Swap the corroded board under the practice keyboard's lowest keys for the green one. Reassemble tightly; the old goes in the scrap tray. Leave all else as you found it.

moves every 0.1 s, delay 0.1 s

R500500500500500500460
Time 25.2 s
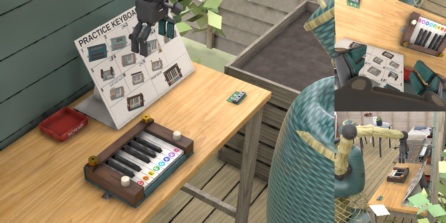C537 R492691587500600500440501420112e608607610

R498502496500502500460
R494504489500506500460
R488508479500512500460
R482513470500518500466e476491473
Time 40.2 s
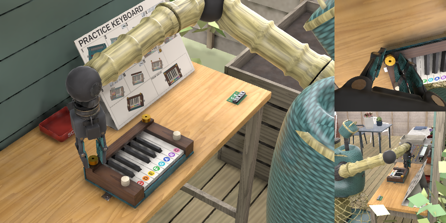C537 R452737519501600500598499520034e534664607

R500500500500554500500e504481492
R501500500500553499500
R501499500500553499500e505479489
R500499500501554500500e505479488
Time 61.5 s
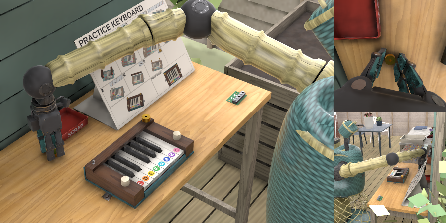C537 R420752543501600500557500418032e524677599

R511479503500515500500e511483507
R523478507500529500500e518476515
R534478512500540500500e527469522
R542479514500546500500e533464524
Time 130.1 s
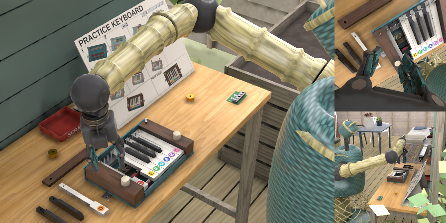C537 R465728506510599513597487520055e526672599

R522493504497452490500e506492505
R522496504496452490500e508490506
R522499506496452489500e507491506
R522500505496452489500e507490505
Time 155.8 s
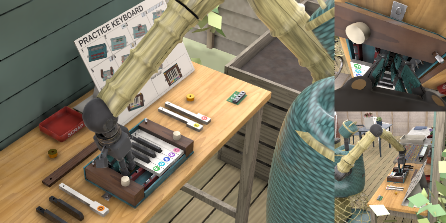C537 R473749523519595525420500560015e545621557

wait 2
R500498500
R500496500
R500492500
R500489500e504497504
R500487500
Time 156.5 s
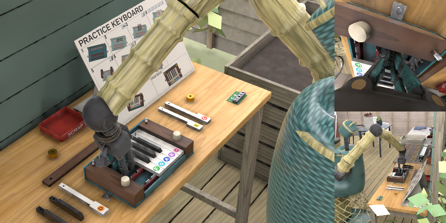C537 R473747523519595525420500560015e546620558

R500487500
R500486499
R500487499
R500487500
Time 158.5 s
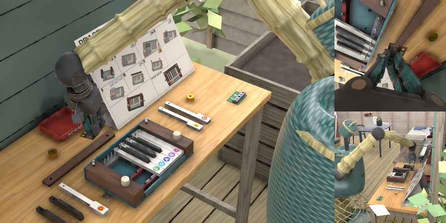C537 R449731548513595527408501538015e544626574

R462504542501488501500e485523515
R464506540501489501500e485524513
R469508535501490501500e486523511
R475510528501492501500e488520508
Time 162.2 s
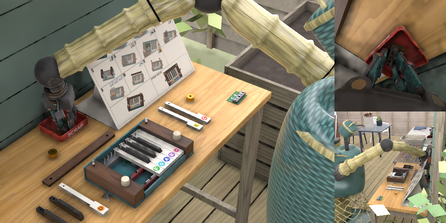C537 R425751576504595530401500512025e531649585

R500484500500500500503
R500475500e506490500
R500469500500501500500e507489500
R501459500500502500500e509485497
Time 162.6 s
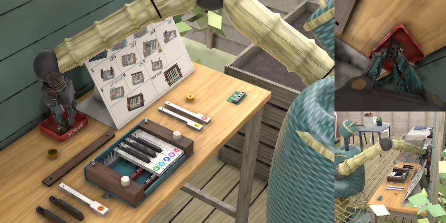C537 R425745576504595530401500512029e533646584

R502448500500503500500e512481495
R506440501500503500500e515477496
R511437502500504500500e518474497
R522442501500504499500e525470500
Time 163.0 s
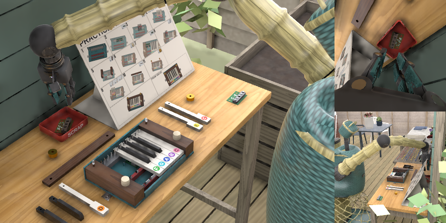C537 R426724576505595530401500516029e538638583

R534449498500504499500e533466503
R546462491500504500500e540463505
R554475483500504500500e544463504
R557485475500503499500e543466501
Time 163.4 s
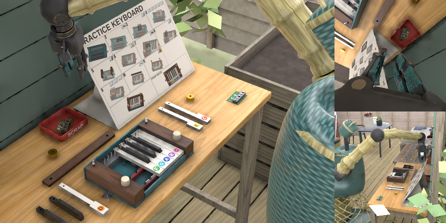C537 R442701574506595530403499522029e557619585

R558491470499503498500e540470498
R557497468499504498500e538473496
R556500468500505499500e536476495
R556501468500504499500e535478495
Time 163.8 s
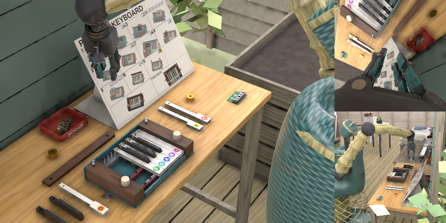C537 R467697562508595529404499527029e574607583

R558503469499504499500e536479495
R560506475499504499500e538481497
R562508482499504499500e539484500
R562510495499504499500e542487507
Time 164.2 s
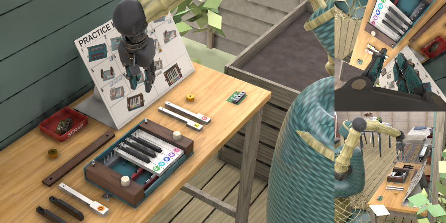C537 R492699550509595529405499532029e591598581

R561511508499504499500e544491515
R555513524499504499500e543497522
R549515537500504498500e542502528
R543516546500504499500e540506531
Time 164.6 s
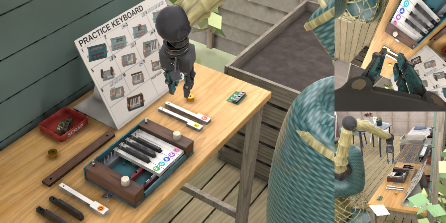C537 R517703556511595528407499537029e610596590

R537515551500504499500e539508532
R534515553500504499500e536511532
R531517554500504499500e535513531
R530518555500504499500e534515530
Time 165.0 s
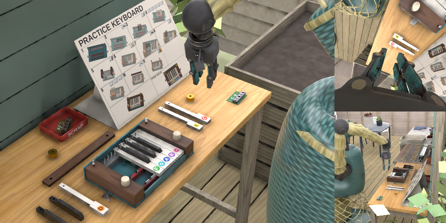C537 R532710578513595527410500543029e627601604

R531520553501504499500e533516528
R532523550501503500500e533517527
R534526547501503500500e533518525
R536532541501504499500e530519523
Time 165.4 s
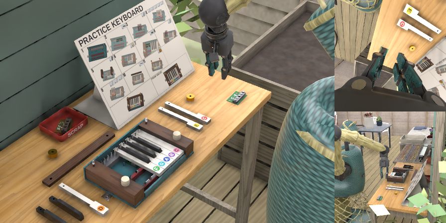C537 R546719601514595526412500547029e642608617

R536537532501504499500e524518520
R530540521501503499500e513515516
R522538511501502500500e501510512
R512532505501502500500e493507509
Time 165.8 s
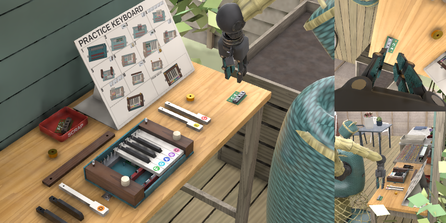C537 R559734613516595526414501552029e648615624

R505522502e490504506
R502512500e492502503
Re497500501
hold
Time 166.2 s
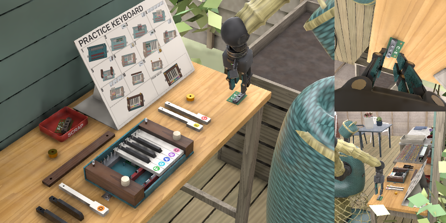C537 R562743614517595526415501553029e646616626

hold
R502502500500503500500
R503504500500506499500
R502509499
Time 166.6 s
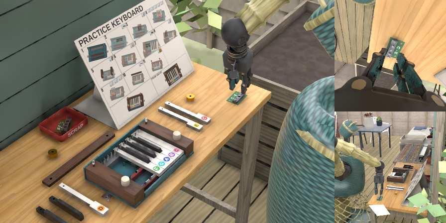C537 R562743614517595526416500555029e646616626

R500513499e490503504
R500516500e490505506
R500515500e490504505
R500510499e492502504
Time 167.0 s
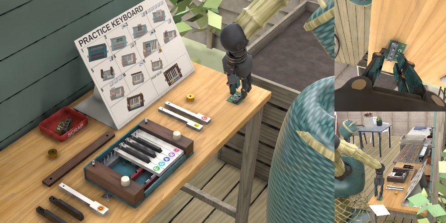C537 R563749614519595525418501557029e640617628

R500505499e497501502
Re500501501
R500500500
hold
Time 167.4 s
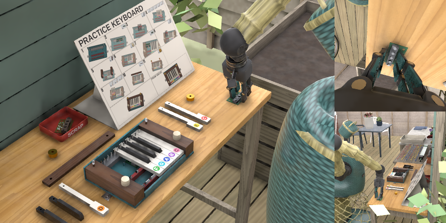C537 R563751614519595525418501557029e639618628

hold
R500500500500500500471
hold
hold
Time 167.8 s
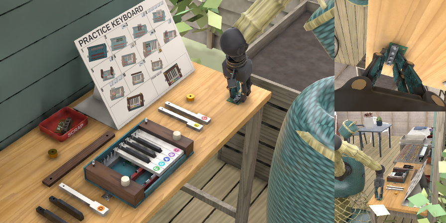C537 R563751614519595525418501557015e639618628

hold
hold
hold
R498491498
R495482494
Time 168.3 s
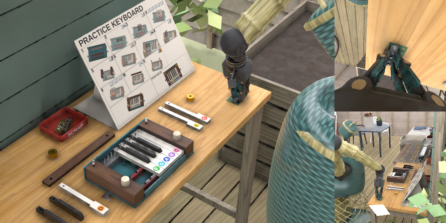C537 R562750614519595525418501557015e640617628

R485476483e493489488
R473475473e477486484
R463478465500501500500e463484480
R459480459500501500500e456484477
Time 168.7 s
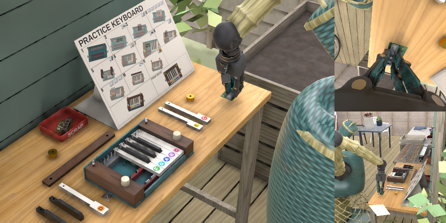C537 R552740604519595526418501558015e631611620

R457482457e454486476
R456484456e454489476
R456487456e454492475
R456488456499501500500e454494474
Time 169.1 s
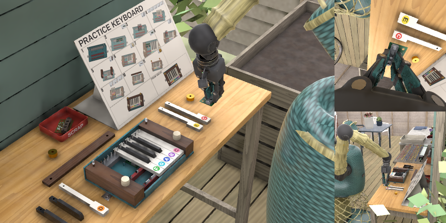C537 R534733585519595526419501558015e611605609

R456490455e455497474
R455491455e455499473
R455492455e455500472
R455493455e456502471
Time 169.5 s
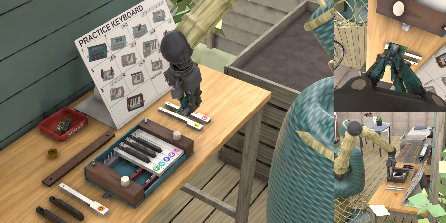C537 R517729568520595526419501559015e596604599

R454496454499501501500e456505470
R454497455e457508469
R454499455e457510468
R455502455e457513467
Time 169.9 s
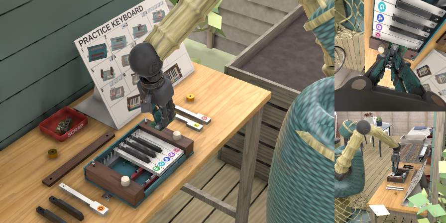C537 R498727548520595525420501560015e577606586

R456506455e457516467
R457510458500501501500e458518468
R463516464e461520472
R471521472e468519477
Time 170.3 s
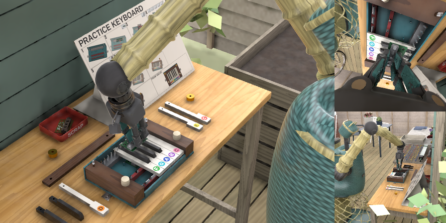C537 R478731528520595525420501560015e555615568

R483521483e478515485
R492518492e486511493
R497511498
R499504500500500500500
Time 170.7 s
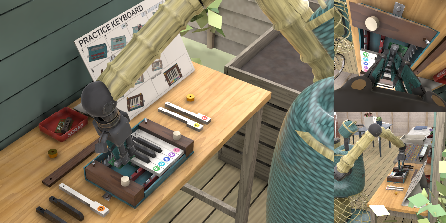C537 R473738523519595525420500560015e548619564

hold
hold
R500501499
R500502499499500499500
R500504499
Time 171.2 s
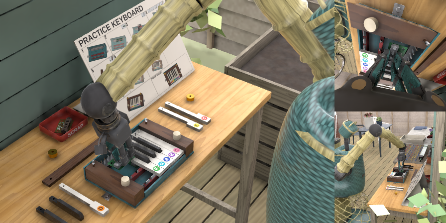C537 R473739523520595525420501560015e548620564

R500507500
R500509500
R500510500
R500511500
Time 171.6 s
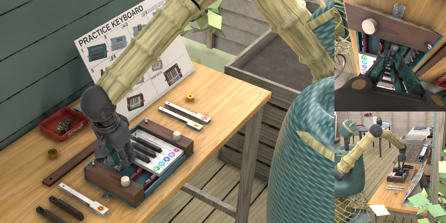C537 R473742523520595524420502560015e546621564

R500512500e495505501
R500511500e495505502
R500511500e495504500
R500509499e496504499
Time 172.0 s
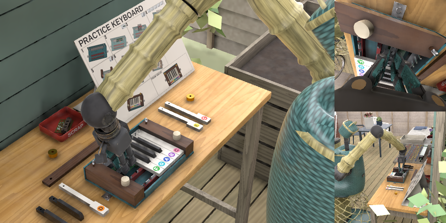C537 R473746523520595524420502560015e544623564

R500508499e497503499
R500506500e498502500
R500503501
hold
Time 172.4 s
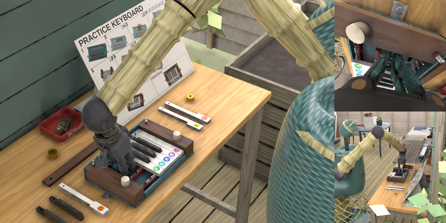C537 R473750523520595524420502560015e543624563

R500503500
hold
hold
R500503500500500500510
R500503500500500500509
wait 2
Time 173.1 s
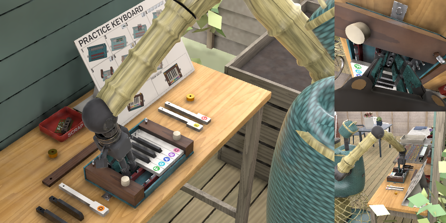C537 R473750522520595524420501560024e543624563

hold
hold
R500494501
R500485501
R500479500e509492502
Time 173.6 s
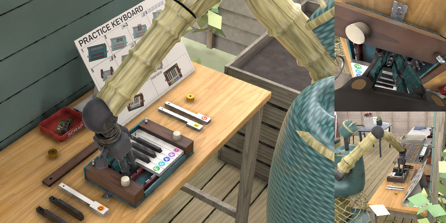C537 R473749523520595524420502560024e543624563

R502477500500500500534e510492505
R506477506499500501500e516488511
R514476514498500502500e525482514
R527478527496500503500e539470512
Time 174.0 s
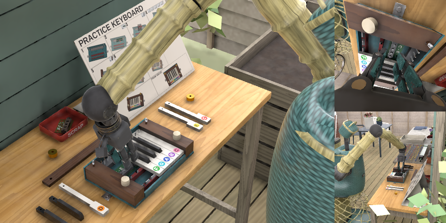C537 R474740524519595524420501560038e548620566

R536482537495500504500e552462508
R542486542494500504500e556467519
R544491544494500504500e555479537
R544496547494500505500e554487547
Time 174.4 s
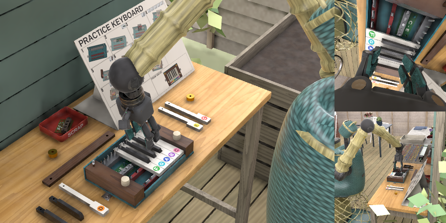C537 R488732538514598517420501560058e569606572

R545500546494501505500e554493548
R544506544494500504500e551498546
R541513542494500504500e546504544
R533521535495500503500e534507536
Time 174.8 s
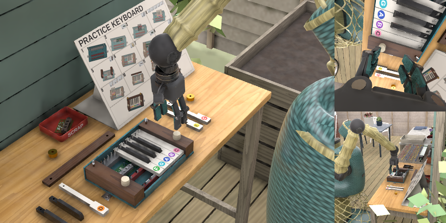C537 R507732558506600507420500560058e592602592

R525526525496500503500e519509527
R514525513498500502500e505508516
R506519505499500501500
R501510501
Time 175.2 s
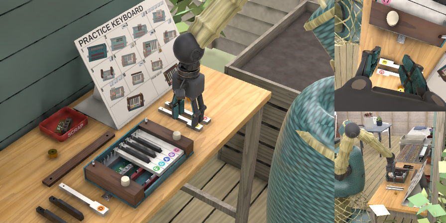C537 R518743570501600501420500560058e601606606

R500503500500500500500
hold
hold
R502502499
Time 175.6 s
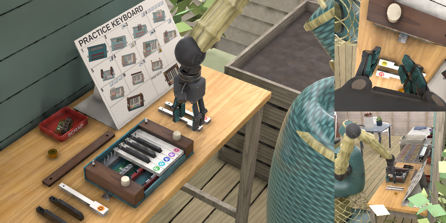C537 R518745570501600500420501560058e601606606

R503504498
R503508499
R501512500
R500514500e490504502
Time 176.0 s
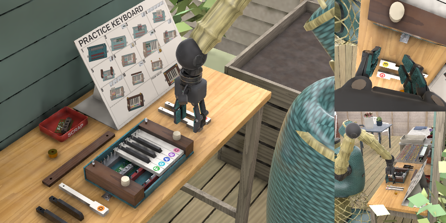C537 R519747570501600500420500560058e600606605

R499513499e491504503
R500509500499500501500e494502501
R500505500e497500499
Re499500499
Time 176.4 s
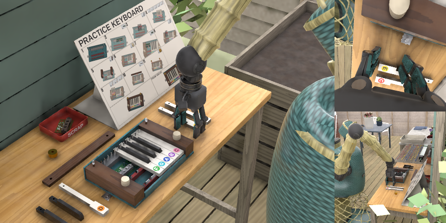C537 R519752570500600499420501560058e596608605

hold
hold
R500500500500500500460
R500500500500500500460
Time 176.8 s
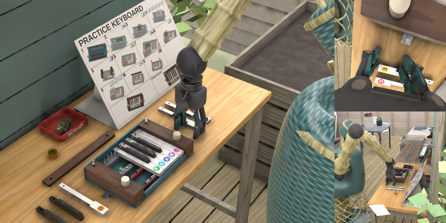C537 R519752570500600499420500560058e596608605

R500500500500500500460
R500499499501500500460
R500499499501500500490
R500500500500500500490
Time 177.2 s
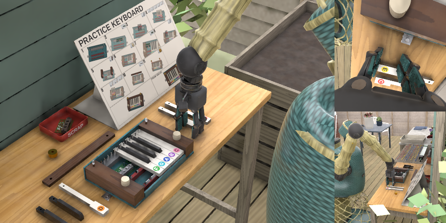C537 R519752570500600500420500560047e595608605

R500500500500500500490
R500500500
hold
hold
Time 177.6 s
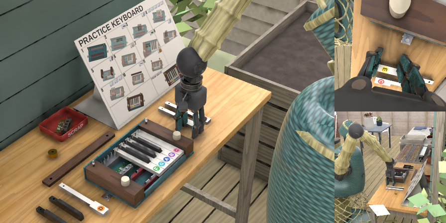C537 R519752570500600500420500560047e595607604

hold
R500492500
R499483498e513498505
R497471494
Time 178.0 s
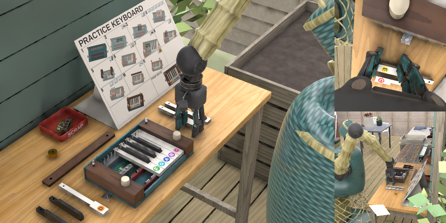C537 R519750570500600500420500560047e596607604

R493464488
R486462475e506492489
R480465465500500499500e494493484
R475473458e482493477
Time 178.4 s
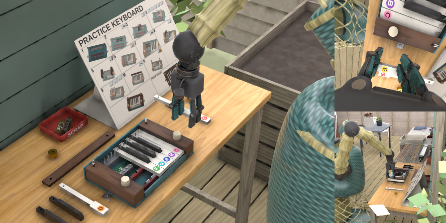C537 R515735562500600500420500560047e602604603

R473480453e475495473
R471487450e470497470
R471493450e467499469
R471499451e465501469
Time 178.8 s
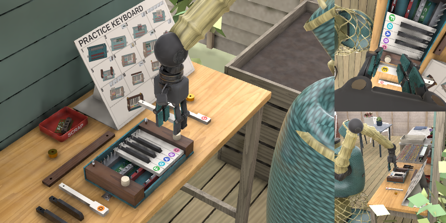C537 R503727542501600501420500560047e593601590

R471503450e463504468
R472508452e463506467
R474514455e464508465
R479519463499501500500e471505459
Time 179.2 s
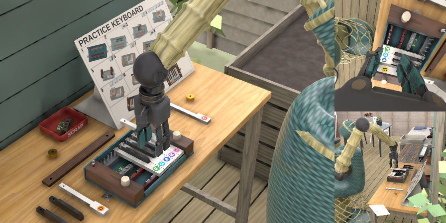C537 R490730519501600501420501560047e573603572

R484521472e477504461
R490519484e484505476
R495516494e489505490
R498509499e494503497
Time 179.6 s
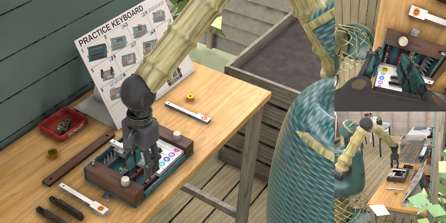C537 R486737510502600500420501560047e566605561

Re498500499
hold
hold
R501501501
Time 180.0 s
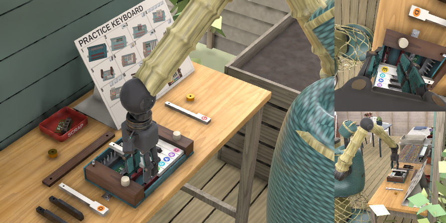C537 R485739510501600500420501560047e565606560

R501502501
R501505501
R500509501
R500511500
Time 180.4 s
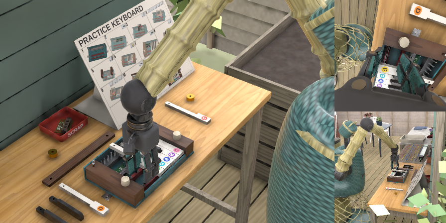C537 R485741510501600500420501560047e564606560

R500512500
R500512500e493505499
R500510500e494504500
R500506500e497502499
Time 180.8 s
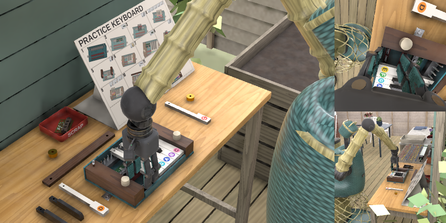C537 R485746510501600500420501560047e561608559

R501503500e499501498
R501502501e499501500
R501502502
hold
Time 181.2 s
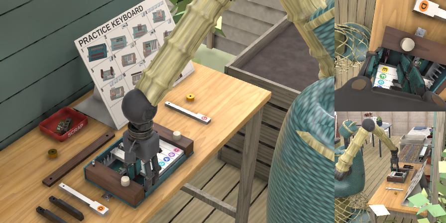C537 R486747510501600500420501560047e561608559

hold
R500501501500501499510
R500501501500501499508
hold
hold
